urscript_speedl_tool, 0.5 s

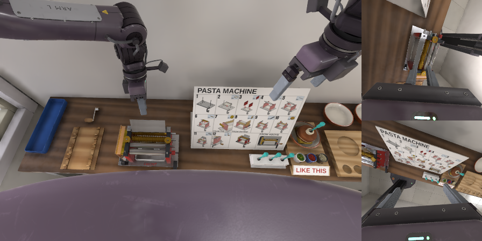R 277 335 257, 0 100 0, 94 0 34, 110. L -133 529 314, 3 93 -36, 16 -36 -92, 22. Base. Head 0 63. Camera 772, 0 89 45, 100 0 0

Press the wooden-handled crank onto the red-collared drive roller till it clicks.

speedl(in_tool([0.001, -0.001, 0.000, 0.00, 0.00, 0.00]), a=5) # right
rq_move(0) # right
speedl(in_tool([-0.110, -0.079, 0.029, 0.18, 0.17, -0.65]), a=5) # left
rq_move(203) # left
set_base([0.000, 0.000, 0.000])
set_head([0.00, 0.00])
